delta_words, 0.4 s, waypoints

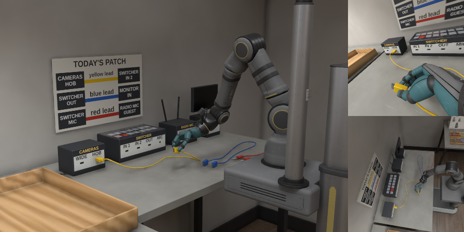R 12 430 1504, -41 56 -72, -76 23 61, 7, tips 12 29 104, 20 49 105, 6 49 105. Base. Camera 522, 0 20 98, 100 0 0

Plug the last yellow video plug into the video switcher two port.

R left 30 up 20 away 30 tipnear 23 cw 19 tipright 8 close 7t502518493i498491497m499492496 B500500500
